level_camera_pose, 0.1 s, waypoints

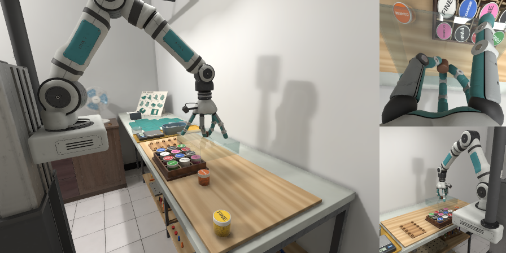R 62 233 772, 1 100 0, 37 -1 93, 19, tips 0 -17 146, 97 -32 142, 11 15 146, -10 15 147, -93 -30 144. Base. Camera 1264, -1 25 97, 100 4 0
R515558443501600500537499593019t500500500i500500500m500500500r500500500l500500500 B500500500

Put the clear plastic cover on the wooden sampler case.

R491559447500600500537500593005t500524484i503500498m488484488r513479485l502500501
